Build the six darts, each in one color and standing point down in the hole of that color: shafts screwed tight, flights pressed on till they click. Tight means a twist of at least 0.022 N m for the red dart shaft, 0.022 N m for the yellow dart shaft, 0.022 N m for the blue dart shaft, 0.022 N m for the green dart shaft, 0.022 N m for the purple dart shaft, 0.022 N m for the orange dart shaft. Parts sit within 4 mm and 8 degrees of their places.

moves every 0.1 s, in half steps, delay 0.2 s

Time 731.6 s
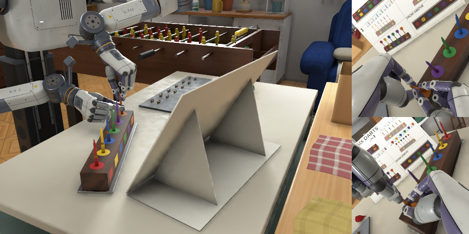C524 R457594485594527519519500402000t515536624i516554626m506544565r490541559l478541553e327592484 L459585485500600500419500558000t515464624i516448626m507455564r490458558l478459552e503516548

L500502500500612502500e518448576
L500502500498604502500
L500502500498592502500e489422508
L502500498498570502500
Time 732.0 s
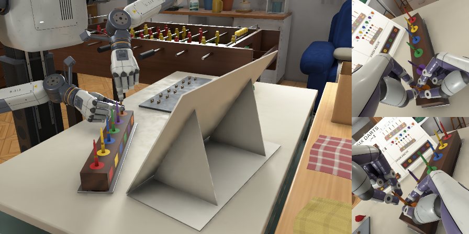C524 R457594485594527519519500402000t515536624i516554626m506545564r490542558l478541553e327593484 L459585485501600501486499599000t516464624i516448626m507455564r490458558l478459552e509506565

L502500498500546502500
L500500500500534502500e475442468
L504500499500532500500e481462475
L504500497500530500500
